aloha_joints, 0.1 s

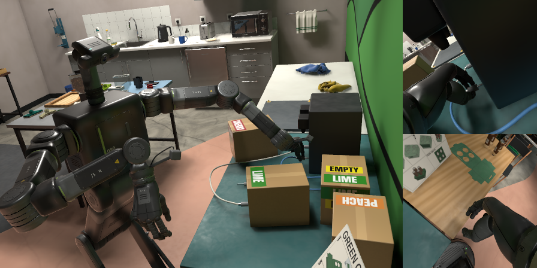R joints 88 41 -75 105 69 -104 118, 485 -177 255, -2 35 -94, 55 -78 -30, 32, tips 15 23 124, 24 71 125, 7 70 125, -10 40 66, -21 39 59. L joints 86 54 -124 62 -126 79 -41, 473 639 58, 12 31 -94, 35 -90 -25, 11, tips 12 -33 124, 22 -58 126, 2 -59 125, -10 -43 56, -22 -42 51. Torso joints 371. Base. Camera 1104 -635 857, -63 66 -42, 75 64 -13
[1.499, 0.938, -2.163, 1.081, -2.191, 1.370, -0.708, 0.11, 0.012, -0.033, 0.124, 0.022, -0.058, 0.126, 0.002, -0.059, 0.125, -0.010, -0.043, 0.056, -0.022, -0.042, 0.051, 1.528, 0.723, -1.306, 1.834, 1.205, -1.818, 2.053, 0.34, 0.015, 0.023, 0.124, 0.024, 0.071, 0.125, 0.007, 0.070, 0.125, -0.010, 0.040, 0.066, -0.021, 0.039, 0.059, 0.371, 0.000, 0.000, 0.000]

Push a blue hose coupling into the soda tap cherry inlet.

[1.492, 0.923, -2.159, 1.052, -2.187, 1.356, -0.720, 0.00, 0.015, -0.069, 0.106, 0.020, -0.040, 0.117, 0.005, -0.038, 0.114, -0.011, -0.044, 0.056, -0.022, -0.042, 0.050, 1.528, 0.720, -1.307, 1.831, 1.204, -1.818, 2.052, 0.33, 0.015, 0.023, 0.124, 0.023, 0.071, 0.126, 0.007, 0.070, 0.125, -0.010, 0.041, 0.066, -0.021, 0.039, 0.060, 0.371, 0.000, 0.000, -0.001]
